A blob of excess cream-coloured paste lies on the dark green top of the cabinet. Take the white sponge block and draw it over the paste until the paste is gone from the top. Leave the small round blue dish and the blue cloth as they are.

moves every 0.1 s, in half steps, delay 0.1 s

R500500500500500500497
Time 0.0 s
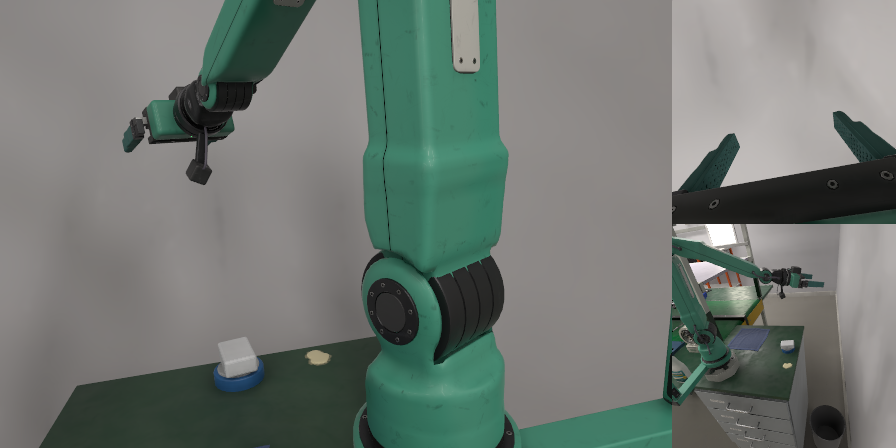C512 R431503435438528574423498436110

R509514489492500497500
R521536473482502492497
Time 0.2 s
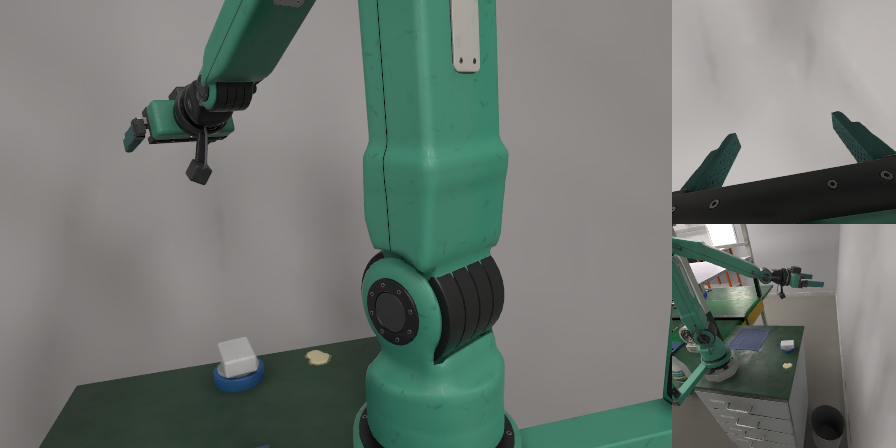C512 R431503435438528574423498436107

R535558458470504487500
R544572447463506485496
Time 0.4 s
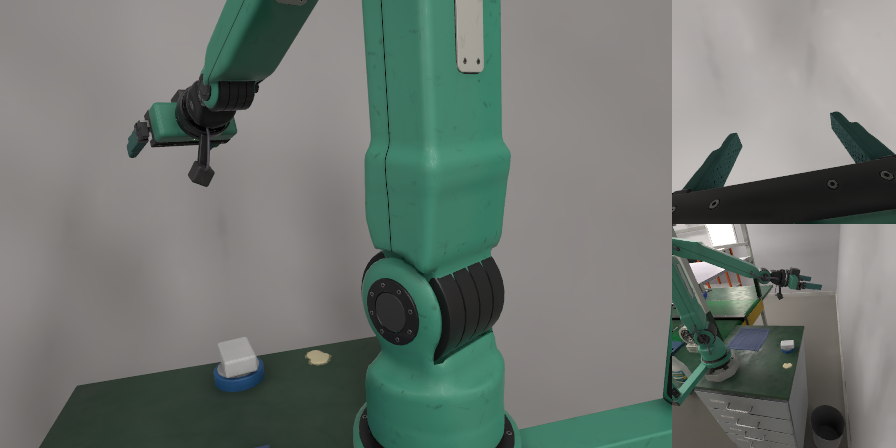C512 R433506433440534572422496437104

R549580440458506483500
R550580439459508481497
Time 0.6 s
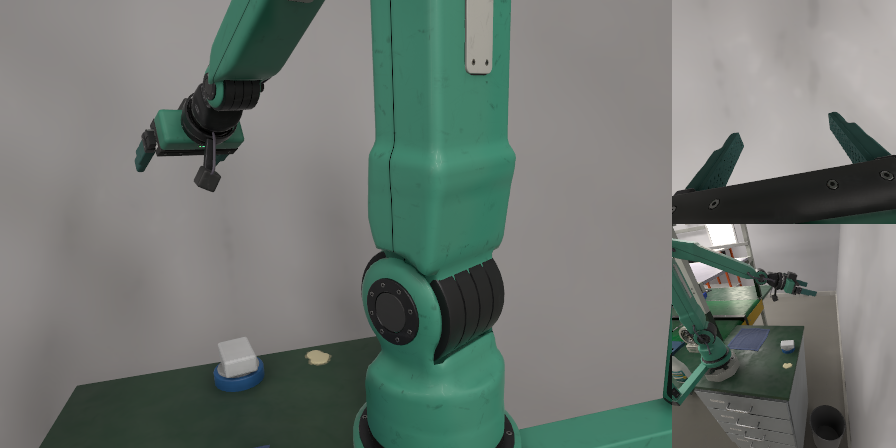C512 R438514427443547567421491440100

R549580438459508481500
R552580438459508481496
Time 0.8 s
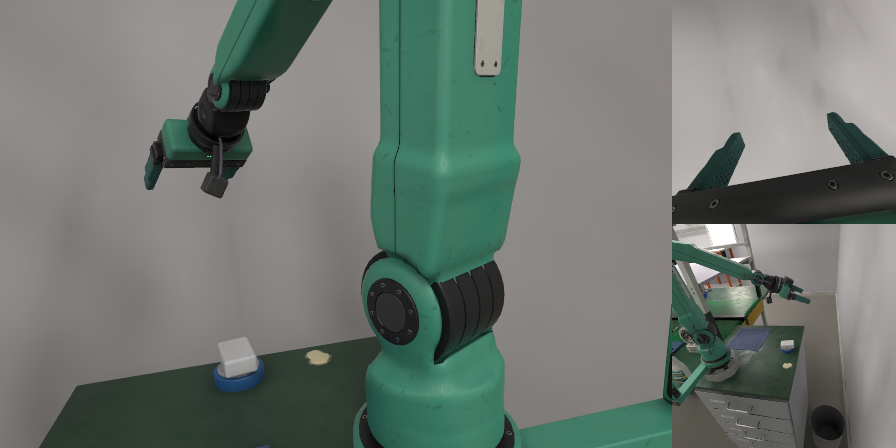C512 R441519423447556564419489442097

R550580436459510481500
R552580438460510479497
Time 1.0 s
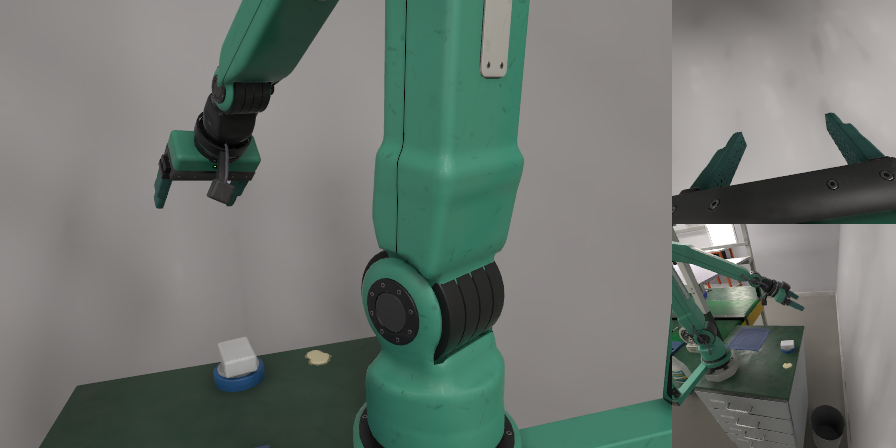C512 R445526418452566557417487445093

R550578436460510479500
R552578435460510476496
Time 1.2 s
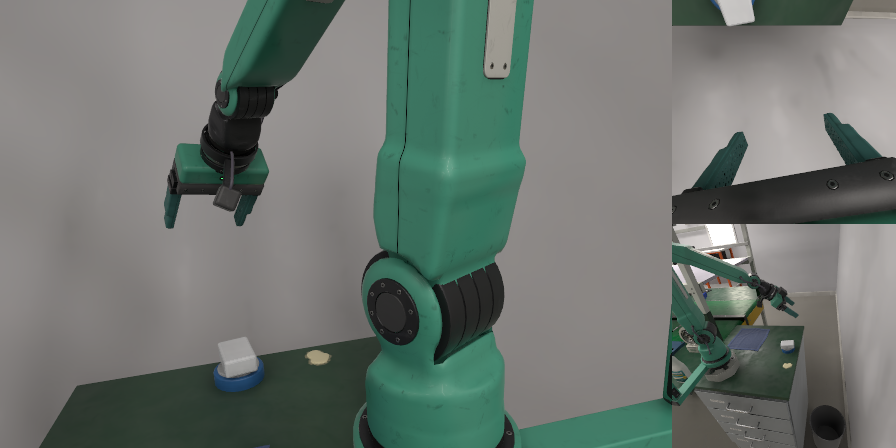C512 R450535411459577549414485451090

R552580435460512476500
R552586438460512476500
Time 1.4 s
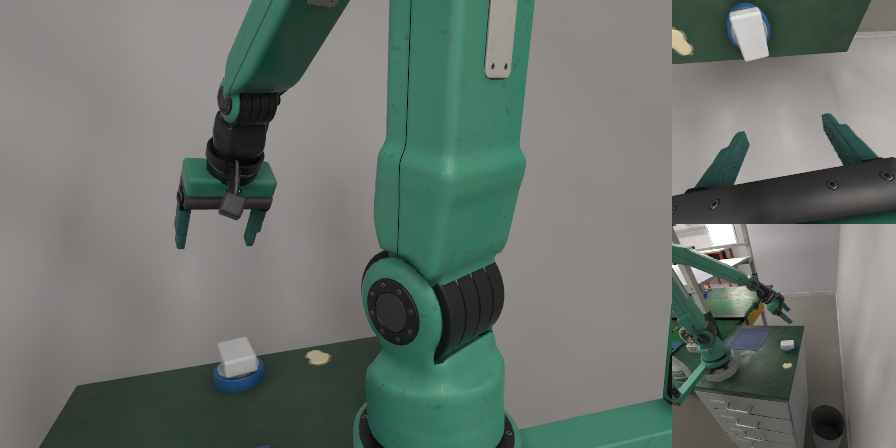C512 R454540407464583542412485454086

R544594447464512478500
R535602458470510481500
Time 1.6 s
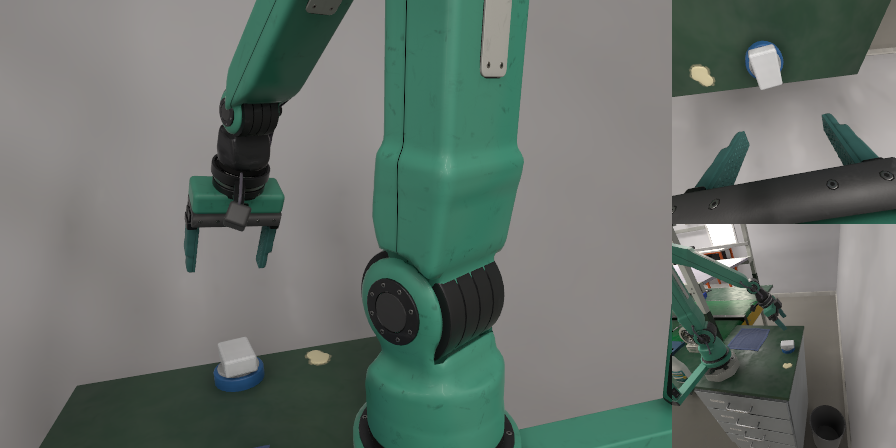C512 R459549400473591532409487460086

R520594474480508486500
R508576491488504492497
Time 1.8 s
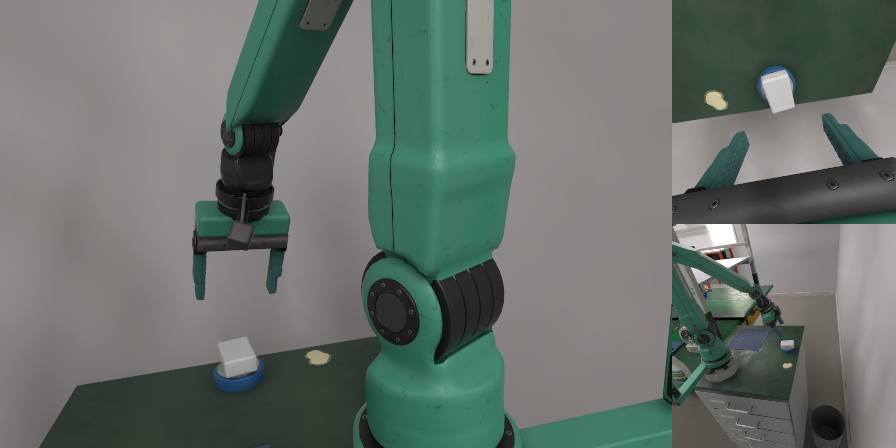C512 R461556398477594526408488463086

R500548500495502497497
R497524503
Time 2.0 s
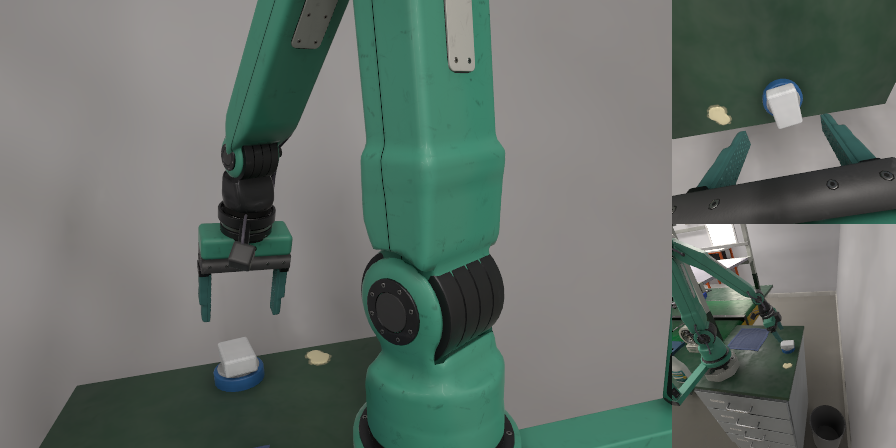C512 R461562397480595524407489464083

hold
hold
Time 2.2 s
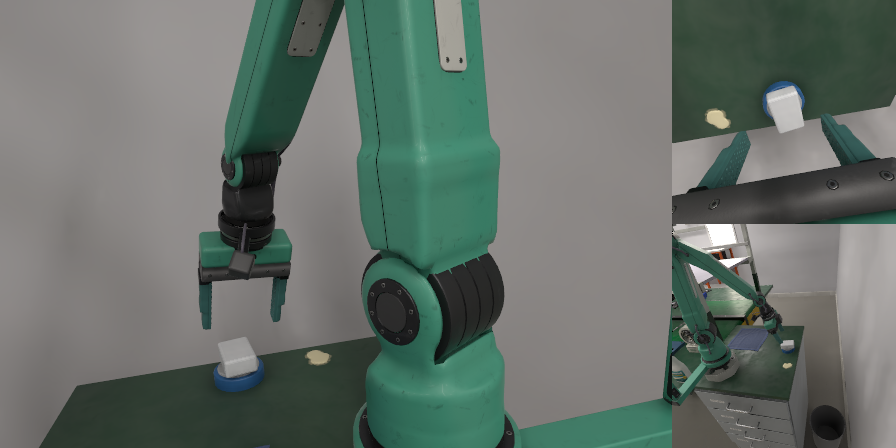C512 R461564397480595523407489465083

hold
hold
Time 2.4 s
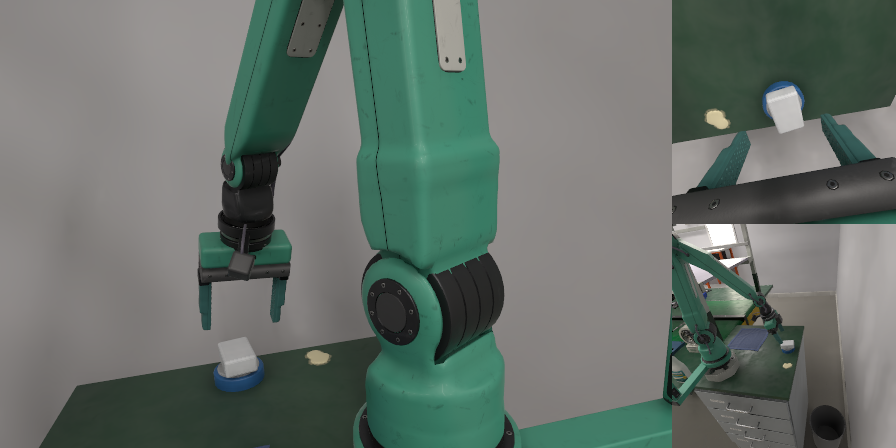C512 R461564397480595523407489465083

hold
R494520505500498500496
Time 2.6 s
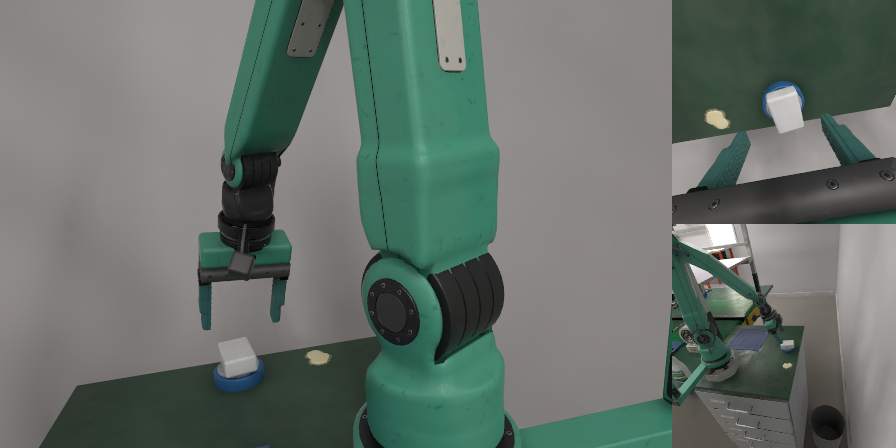C512 R461564397480595523407489465083

R488540511500498500490
R484558515500496500500
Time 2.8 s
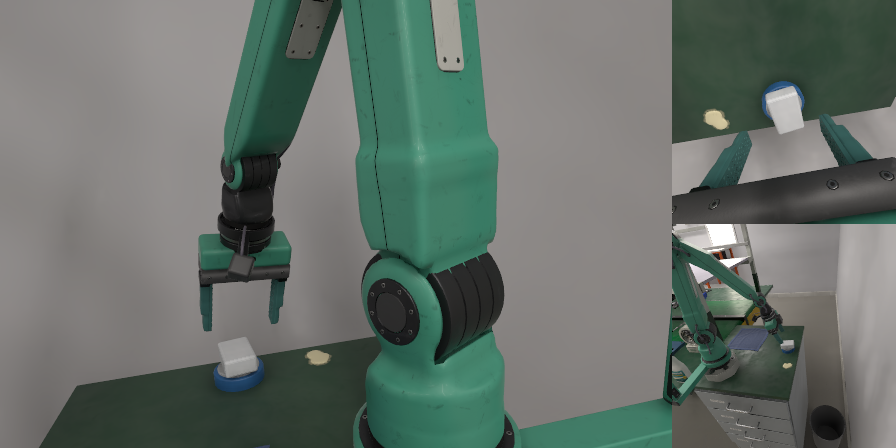C512 R461566398480595523407489464073

R482564516503496500497
R484558515
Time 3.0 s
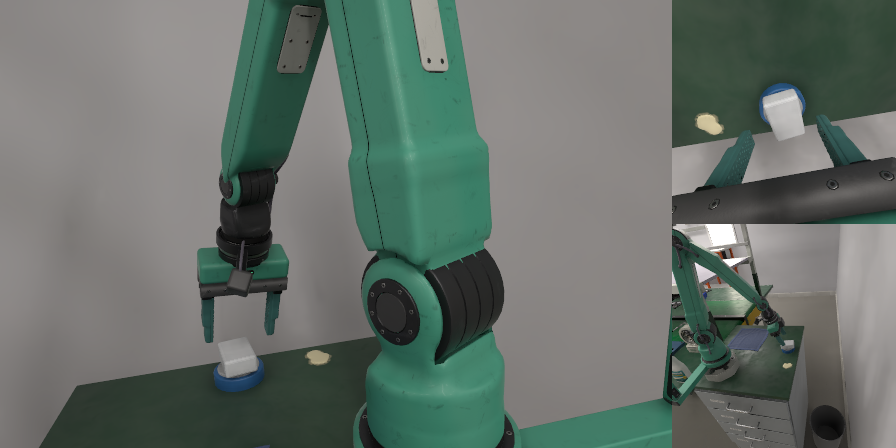C512 R459572400480595523408489463070

R487546512
R491526508
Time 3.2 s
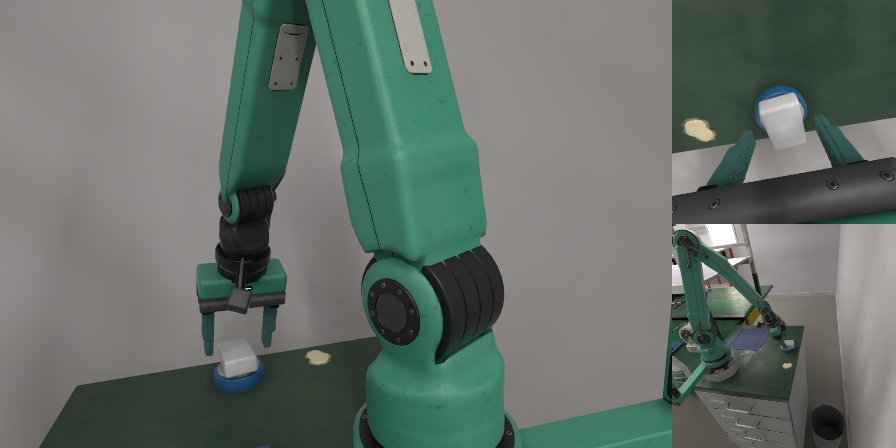C512 R458577401479595524408489462070

hold
hold
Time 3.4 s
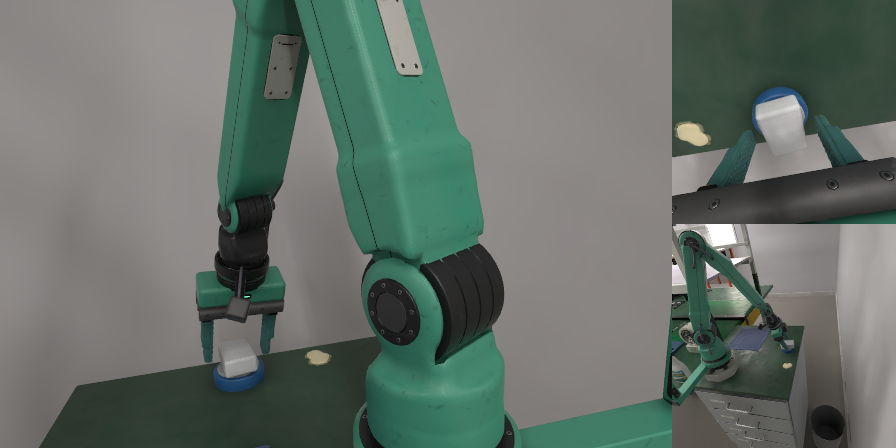C512 R457578401479595524408489462070

R500502500500500500461
hold
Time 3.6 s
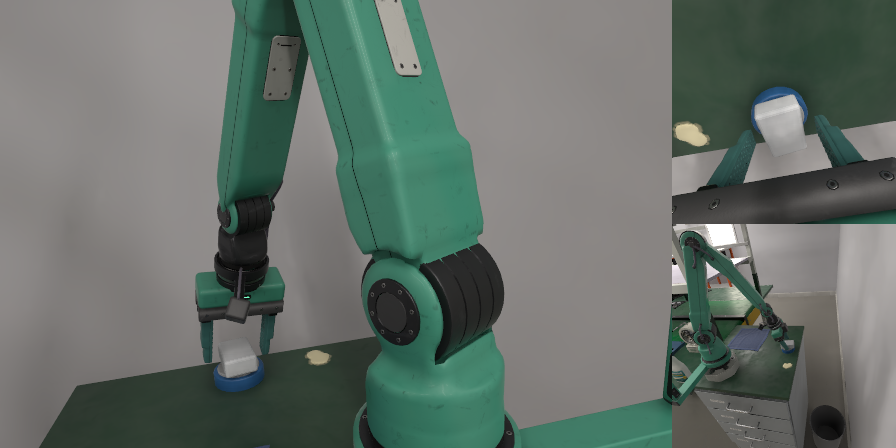C512 R457578401479595524408489462070

hold
hold
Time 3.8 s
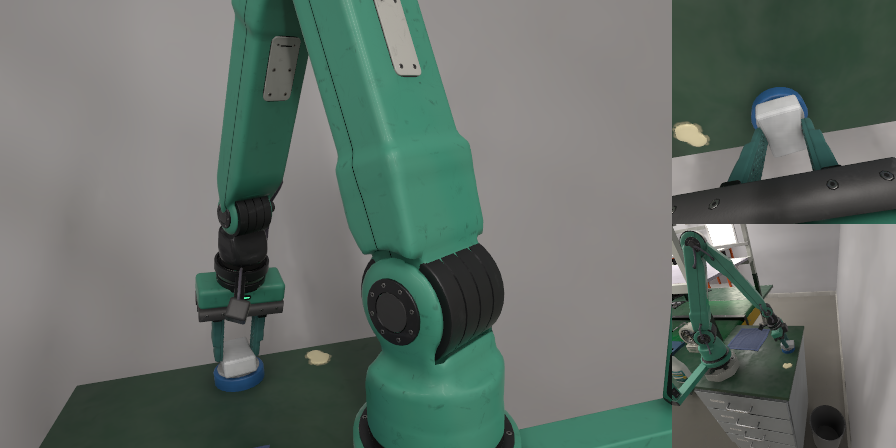C512 R457578401479595524408489462032

hold
hold
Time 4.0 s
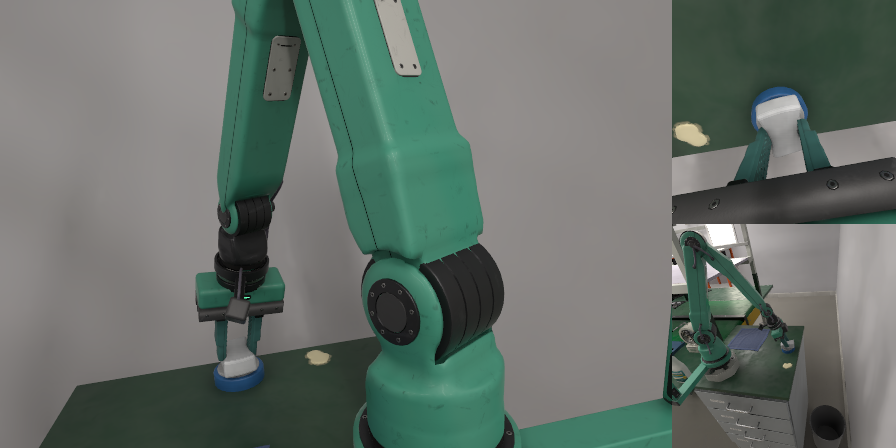C512 R457578401479595524408489462032

R508478500500502500500
R521460505500506500500
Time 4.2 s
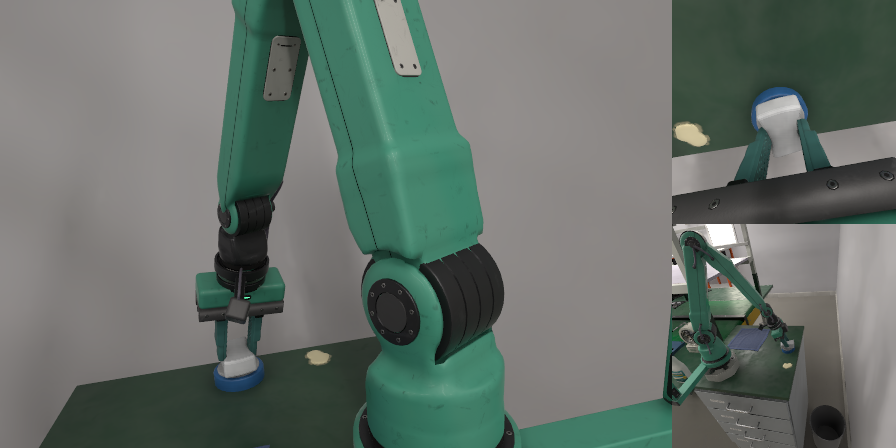C512 R457578401479595524408489462032

R549460518500516500500
R575476530500526500500
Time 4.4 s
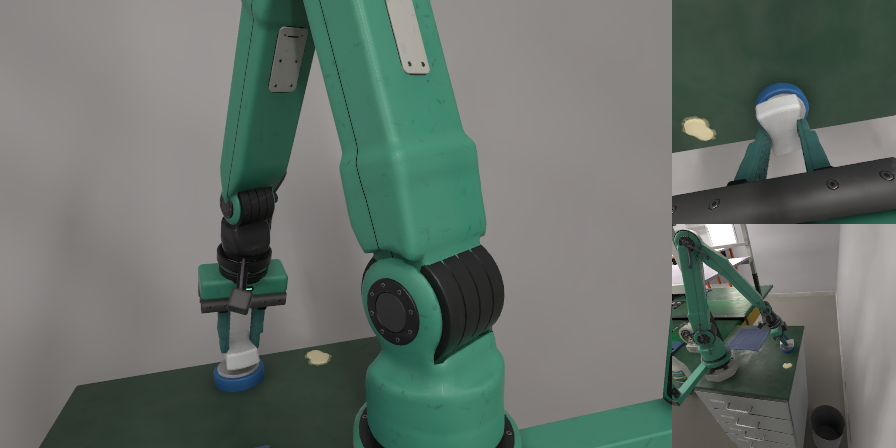C512 R460573402480595525407489466032

R593496535500532500500
R598508538500534500500
